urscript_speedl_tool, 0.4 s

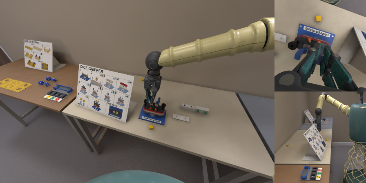R 78 439 453, 0 100 2, -95 -1 30, 11. Base. Camera 605, 0 65 76, 100 0 0

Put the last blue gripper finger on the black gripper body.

speedl(in_tool([0.002, -0.002, 0.000, 0.00, 0.00, 0.00]), a=5)
rq_move(191)
set_base([0.000, 0.000, 0.000])
